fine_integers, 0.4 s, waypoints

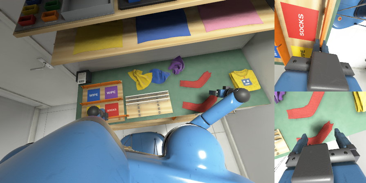R 383 -621 184, 42 -7 -91, -17 -98 0, 94. L 330 211 77, 0 -1 -100, -100 -1 0, 10. Base. Camera 112 -122 1044, 39 6 -92, -10 -99 -11
38343,-62113,18381,30179,-2641,6735,9400,33044,21113,7665,22224,-22105,124,974,0,0,0

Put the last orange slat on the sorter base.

38355,-62119,18371,30177,-2642,6729,9400,32954,26423,6845,22271,-22127,64,0,6,0,0
